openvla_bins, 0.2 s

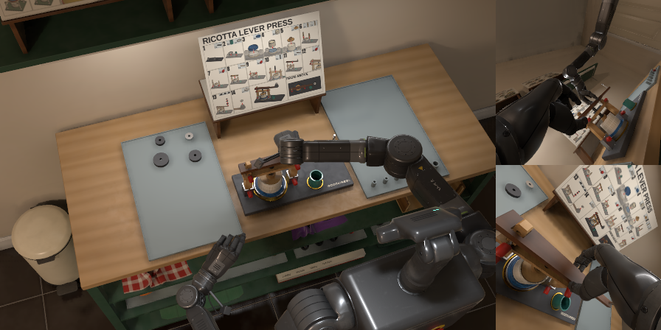R 126 -32 1783, 24 44 86, -30 -81 50, 27, tips 16 25 124, 25 67 125, 7 67 125, -10 43 56, -22 42 51. L -27 227 1662, 38 -55 75, -48 57 66, 16, tips 15 -25 124, 15 -69 126, 7 -44 74, -10 -40 66, -22 -39 59. Base. Camera 1708, 1 -51 -86

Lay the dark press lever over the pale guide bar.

128 128 128 127 129 128 31 127 121 133 128 132 130 128 131 130 128 128 128 128 128 128 128 128 128 128 128 128 41 128 128 128 128 128 128 128 128 128 128 128 128 128 128 128 128 128 128
